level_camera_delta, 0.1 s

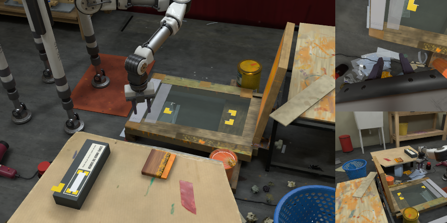R -158 1117 1212, 1 100 0, 99 -1 11, 44. Base. Camera 1359, -3 68 73, 100 5 0

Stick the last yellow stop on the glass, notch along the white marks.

R471469458500485500503 B500500500
